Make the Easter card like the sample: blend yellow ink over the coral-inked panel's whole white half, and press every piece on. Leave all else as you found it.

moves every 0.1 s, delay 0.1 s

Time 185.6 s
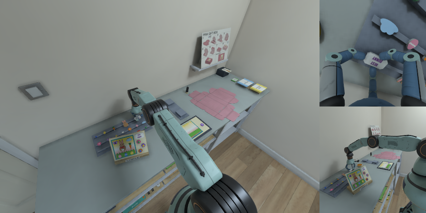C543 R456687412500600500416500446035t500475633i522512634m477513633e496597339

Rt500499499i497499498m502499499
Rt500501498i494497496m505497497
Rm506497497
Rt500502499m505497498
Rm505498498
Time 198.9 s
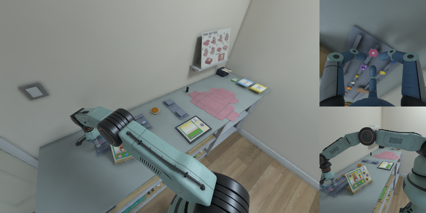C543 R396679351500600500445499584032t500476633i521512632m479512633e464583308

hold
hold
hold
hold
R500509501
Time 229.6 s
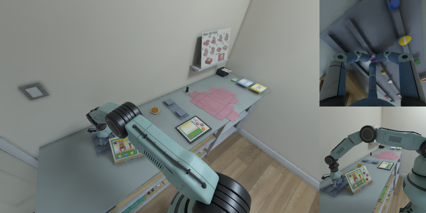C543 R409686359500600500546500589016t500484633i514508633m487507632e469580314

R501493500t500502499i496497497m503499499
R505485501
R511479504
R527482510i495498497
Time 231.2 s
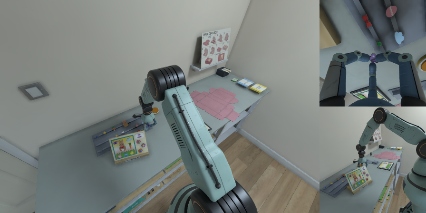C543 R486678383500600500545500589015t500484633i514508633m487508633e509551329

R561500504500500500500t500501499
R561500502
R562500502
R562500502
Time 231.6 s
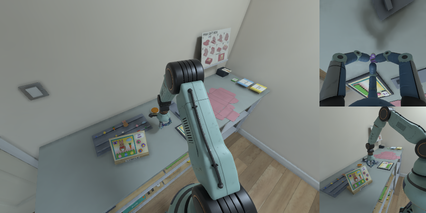C543 R514678384499600500545500589016t500483633i513507632m487508633e523547332

R561500502
R560500502i496498498
R555502501t500502499
R538510501t500503499i495498497m505498497
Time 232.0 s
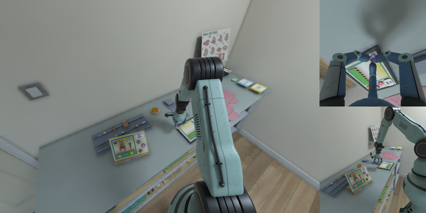C543 R540678385499600500545500589016t500483633i513507632m487508633e538546333

R520516501t500502499i496498497m504498497
R508512500
R502504500
Ri496498498
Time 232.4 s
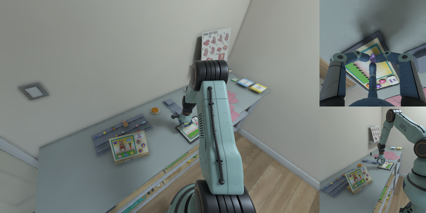C543 R546683385500600500545500589015t500483633i513507632m487508633e541549335

hold
hold
hold
hold
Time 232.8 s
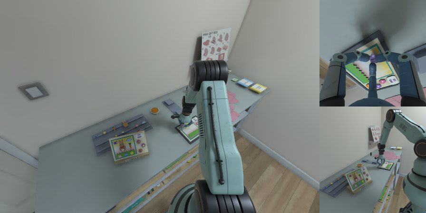C543 R545683385500600500545500589015t500483633i513507632m487508633e541549335

R500507501
R500513502500501500500
R499513502
R499510501
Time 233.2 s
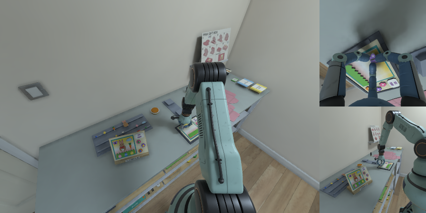C543 R545687386500600500546500589015t500483633i513507632m487508633e541552337

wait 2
Ri497498498m503498498
R500501500t500501500i499499500m501499500
Rt500499500i501501500m499501500
R500500500t500496500i503502500m497502500
R500496500
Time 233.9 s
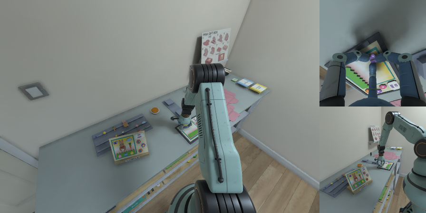C543 R545688386500600500546500589018t500482633i514508632m486508632e541553338

R501491500i503502500
R501493500m498501500
R500498500
hold
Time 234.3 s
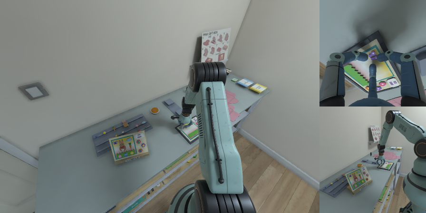C543 R545685386500600500546500589024t500479633i517510632m483510632e541551336

hold
Rt500506499i496498500m504498500
hold
Rm504498500
Rt500504500i496498500m504497500
Ri496498500m504497500
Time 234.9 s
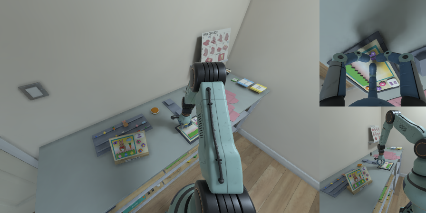C543 R545685386500600500546500589015t500485632i513508632m487508632e541551337

Rt500503500i496498500m504498500
Rt500504500i496497500m504498500
Rt500504500i496497500m504498500
Rt500504500i496497500m504497500
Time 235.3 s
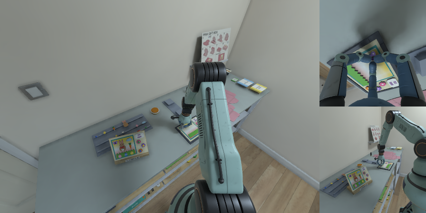C543 R545685386500600500546500589005t500489632i509505632m491505633e541551337

Rt500504500i496498500m504497500
R500501500t500504500i496498500m504498500
R499505501t500501499i497499498m503499498
R498509502t500503498i495497497m505498497
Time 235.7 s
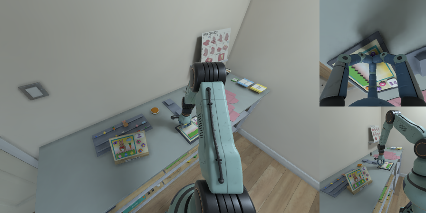C543 R545686386500600500546500589000t500492633i507504634m493504634e541552337

R498508501m505497496
R499506500
hold
hold
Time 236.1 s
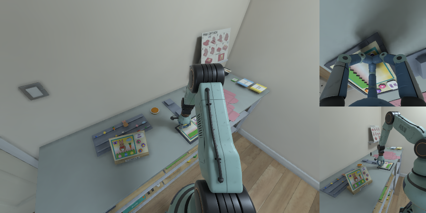C543 R545687387500600500546500589000t500492632i506503633m493503633e540553338

R499500500
R499496500
R500495500
hold
hold
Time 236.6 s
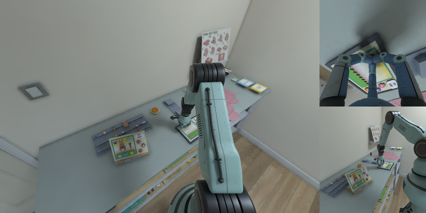C543 R545686386500600500546500589000t500492633i506503634m493503634e540552337

hold
R500498500i496498497m505498497
R498495500t500496499i502502498m499502498
R491488500500498500500t500485501i513508499m488508499
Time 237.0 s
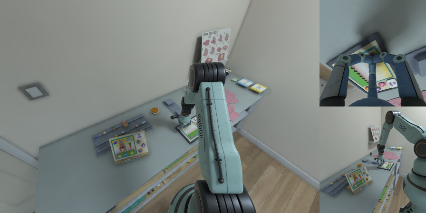C543 R545685386500600500546500589000t500492633i507504633m493503633e540551336

R481483501500495500500t500482499i519512499m481512499
R462487502500489500500t500481500i518510500m482510500
R444496503500485500500t500489500
R436500504500483500500
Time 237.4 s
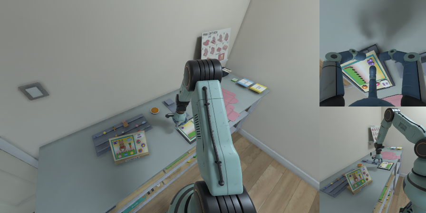C543 R525680387500600500529500596044t500470633i526515632m474515632e531548334

R435500503500482500500t500498500
R435500503500482500500
R435500503500482501500
R434500503500482501500
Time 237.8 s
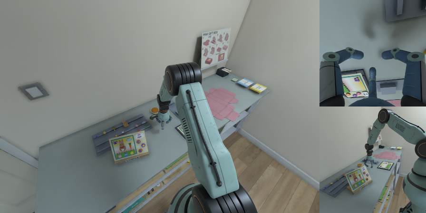C543 R500680389501600500505500600046t500469633i527515632m473515632e516552333

R435500504500483501500
R435500504500483500500
R435500503500482500500
R435500503500482501500
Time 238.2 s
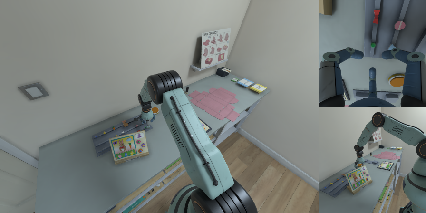C543 R471680390501600500478500597046t500469633i527515632m473515632e501561332

R435500504500483501500
R436501504500483501500
R439501503500484501500
R450500502500487501500
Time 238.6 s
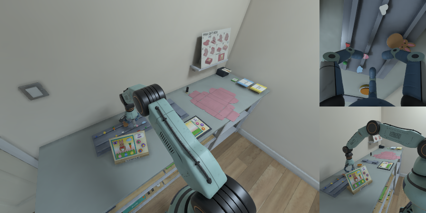C543 R442680391501600500453501588046t500469633i527515632m473515632e488576330

R466500502501490501500
R482500502
R495500501
hold
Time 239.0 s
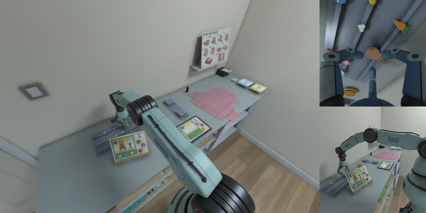C543 R433680392500600500446500584046t500469633i527515632m473515632e483584329

R500499500500500500500
hold
hold
hold
R500509501
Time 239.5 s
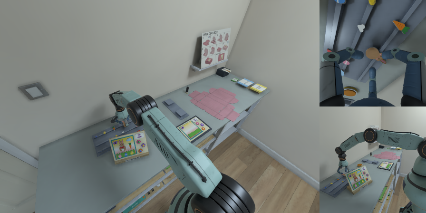C543 R433679392500600500445500584046t500469633i527515632m473515632e483584329

R501517501500501500500
R501518500
R500513500
R500507500
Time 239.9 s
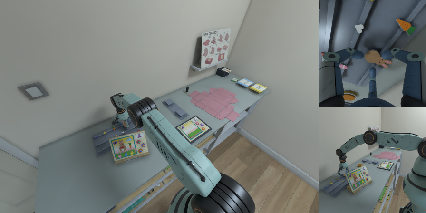C543 R433686392500600500446500584046t500469633i527515632m473515632e483589330

R500503500
hold
hold
Rt500504500i496498500m504498500
hold
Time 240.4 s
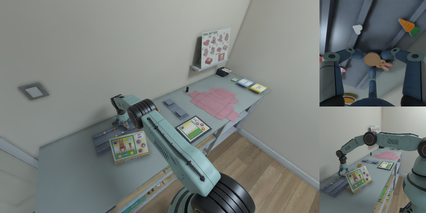C543 R433687392500600500446500584046t500469633i527515632m473515632e483589330

Ri496498500m504498500
Rt500505500i496498500m504498500
Rt500505500i496498500m504498500
Rt500501500i496498500m504498500
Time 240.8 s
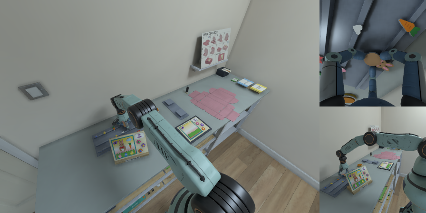C543 R433687392500600500446500584035t500474633i522513632m478513632e483589330

Rt500498499i501500500m504498500
Rt500501499i498499499m502499499
Rt500504498i496497497m504498497
Rt500503499i497498498m502499498
hold
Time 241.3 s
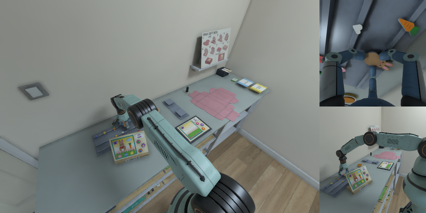C543 R433687392500600500446500584032t500474632i521512632m480512632e483589330

R500500500
R500499500
R500496500i497498499m503498499
R501493500
R509488499
R521485498
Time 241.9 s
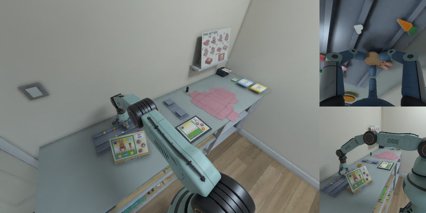C543 R434685392500600500446500584032t500474632i520512632m480511632e484585330

R541488497
R557496495i496499498m503498498
R564499494499500500500t500503498
R565500494
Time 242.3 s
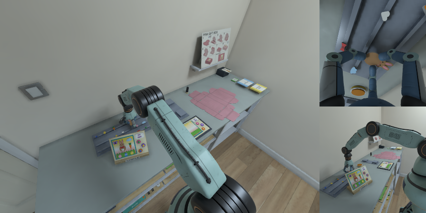C543 R457681390500600500446500584032t500475632i520512632m480511632e494566331

R565500494t500503499
R566500494
R565499494500499500500
R564499495
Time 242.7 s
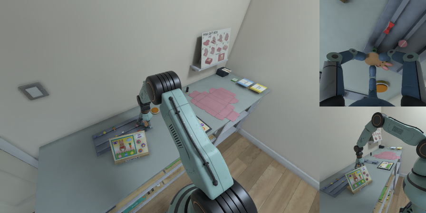C543 R486681387499600500446499584032t500475632i520512632m480511632e509555332

R565500495
R565500495
R565500494
R564500494499499499500
